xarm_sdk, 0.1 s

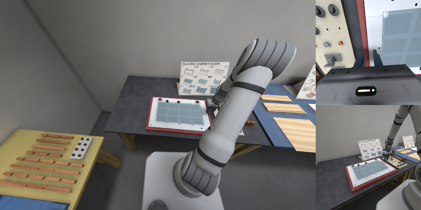R 486 -237 72, 0 1 -100, 6 100 1, 27. Base. Camera 0 152 738, 63 2 -78, 3 -100 0
arm.set_servo_cartesian([486.1, -237.0, 71.8, 179.7, -0.2, 176.4])
arm.set_gripper_position(205)
base.move(0.0, 0.0, 0.0)

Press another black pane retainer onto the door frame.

arm.set_servo_cartesian([458.6, -286.7, 70.6, 180.0, -0.4, 176.4])
base.move(-0.1, 0.0, 0.0)
